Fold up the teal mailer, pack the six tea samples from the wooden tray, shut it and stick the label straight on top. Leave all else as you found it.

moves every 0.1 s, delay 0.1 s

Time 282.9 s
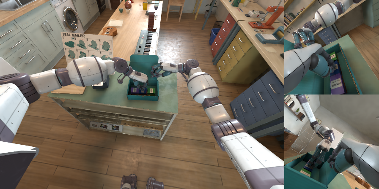C555 R519644392427568504432426504000t518552651i531562655m506563654e595627283 L500662376507600501401507493000t520446651i531437654m506439653e378588317 E508555

R506503470
R499506468
R493507470
R495506467e512512469
R499503469m500499499e514509471
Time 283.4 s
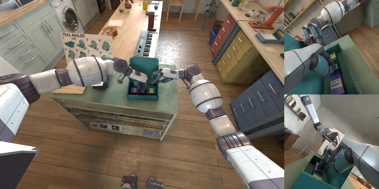C555 R519646377427568505432427504000t518551651i532561654m505564655e599633271 L501662376507600501401507493000t520446651i531437654m506439653e378588317 E508555

R502501482
Rt501499500
hold
hold
hold
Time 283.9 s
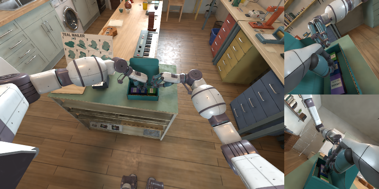C555 R519646370427568505432427504000t518550651i532560654m505564654e603635263 L501662376507600501401507493000t520446651i531437654m506439653e378588317 E508555

hold
R501501502
R501502502
hold
Ri501504501
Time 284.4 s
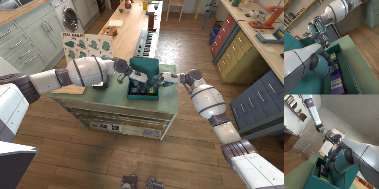C555 R519647370427568505432427504000t518550650i532560654m505564654e603635263 L501662376507600501401507493000t520446651i531437654m506439653e378588317 E508555

hold
R502501501i501508502 L500510499
R513500501499499499500t501496501i502511503m500503501 L500497499
R527498501499499497500t500486502i502517503m500513502 L500480499500499500500
R540495503500498496500t500478501i501523502m500518500 L500468495503492497500
R545495503500498495500t500481501i500522500m500514499 L498469485507484494500
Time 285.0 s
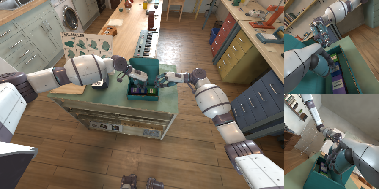C555 R527646369429570504430429504007t519543652i533569657m505571655e606633262 L500656375508600502401508490000t520446651i531437654m506439653e376586315 E508555

R535498508500498495500t501489500m500512499 L496483479508481492500
R520498515500497495500i498507498e507484520 L496494480508482491500
R512498522499497496500t501499501e501483526 L497501483508482491500
R507499528499497496500t501500501i498500499 L498504484508483491500
R502498533500497496500 L499503484508483492500t504476489i498518491m501506496e490530464
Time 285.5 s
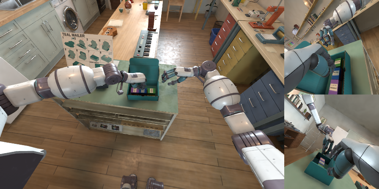C555 R542644377434575500425434501039t519528653i531588656m505586654e612625270 L499649367518596520412525460000t520446651i531437654m506439653e363587302 E508555

R499497535500497496500t501501500i499499499 L498504483508483493500t503483493i498513494m500504498e493529466
R498497535500498496500t502501500 L497503483509483493500t503490496i501508497m500501500e496529466
R498498534500498496500 L497505483509482493500t503497499i505504499m499499501e500532465
R498497534500498496500 L499504483509482492500t501504500i502500500m499497501e505538462
R493497530500498496500 L500504483509482492500e511545456
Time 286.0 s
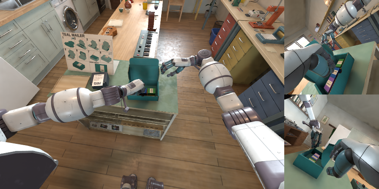C555 R542642396439579497421439496038t521529653i530587654m505587654e603614291 L498650360522589541433544440000t520447651i532436655m505437654e360603285 E508555

R485498523501498496500 L499505483509481492500
R479497519501498496500 L498505482509480493500t501498499i500502499m501501500
R468498513500499496500 L498506480510478492500t502485495i499510496m501506498
R455498507500499496500 L499507479511475490500t504473488i498518492m501510495e540552437
R448499503501499496500 L499513480512474490500i498516492e547549438
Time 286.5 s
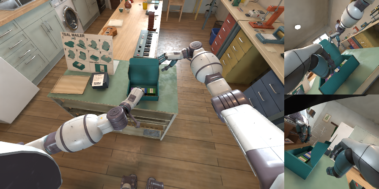C555 R530641407444583494418444493038t522529653i530587654m505587654e592604306 L497650351517577561467563430000t520447650i532437654m505437654e369627259 E508555

R446497503501499496500 L499520485511475491500t503485493i497510495m501505497e550543444
R449499502501499497500 L500532494508482494500t501497499i496500500m501502499e540529462
R454497501501499497500 L501539506t500506502i497496502m501500500
R467498494 L501534514t500512503i499494503m501498501
R480501483 L500523515t499512503i500495502m500498501
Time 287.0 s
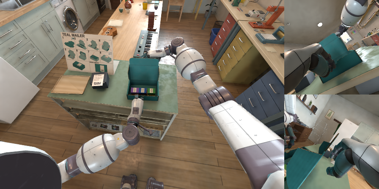C555 R503639408450586494414449490038t522529653i530587654m505587654e579605310 L497663350505567574496575433000t519440648i532439654m505437654e388644237 E508555

R493500476500501500500e518519481 L501510511i501495502
R499495476500503500500 Lt499511503
R500496477500505501500 L501501500t499511502i502495502
R499499477500506501500
R499502478499506501500 L499501500t501494498i499506498m500501499
